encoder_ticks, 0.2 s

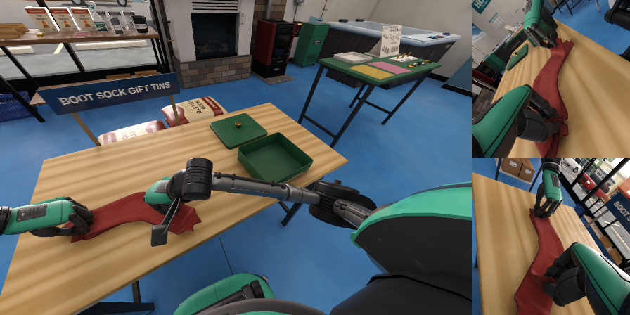R joints 43 28 -61 125 32 -75 23, 374 59 54, 3 3 -100, 63 78 5, 0, tips 14 31 124, 21 45 124, 2 46 125, -13 47 122, -28 49 109. L joints 12 67 -14 104 103 -66 -67, 420 284 18, 3 -9 -100, -24 97 -10, 1, tips 14 -35 125, 22 -51 126, 4 -52 126, -13 -47 122, -27 -49 109. Torso joints 235. Base. Camera 137 -31 486, 62 -28 -73, -36 -93 5
2537,2365,1358,3470,2412,1189,2314,0,14,31,124,21,45,124,2,46,125,-13,47,122,-28,49,109,2180,2809,1886,3236,3225,1302,1284,1,14,-35,125,22,-51,126,4,-52,126,-13,-47,122,-27,-49,109,235,0,0,2048

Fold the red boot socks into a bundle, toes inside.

2630,2284,1371,3364,2525,1136,2231,0,19,64,109,19,29,115,5,38,120,-13,48,122,-28,49,109,2169,2801,1894,3225,3242,1304,1264,0,20,-74,106,19,-31,116,5,-41,120,-13,-48,122,-27,-49,109,235,0,0,2048
